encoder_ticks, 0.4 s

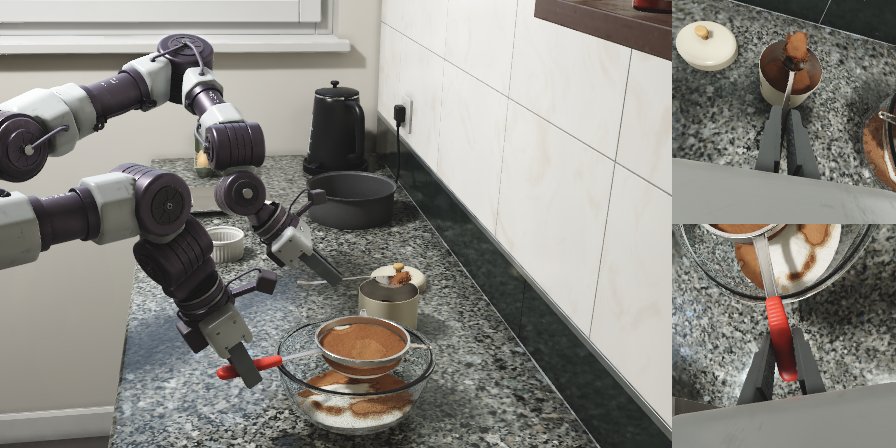R joints 94 -15 -90 68 -66 -4 -72, 512 253 84, 17 39 -91, 91 -42 0, 22. L joints 4 103 -23 125 -49 -44 -25, 433 572 85, 55 47 -69, 65 -76 0, 9. Torso joints 736. Camera 1146 -459 669, -54 76 -36, 81 58 2
3114,1872,1019,2817,1298,2004,1226,22,2090,3216,1785,3468,1493,1549,1758,9,736

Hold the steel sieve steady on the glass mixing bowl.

3113,1872,1019,2817,1299,2003,1226,0,2098,3226,1771,3472,1506,1553,1752,0,736
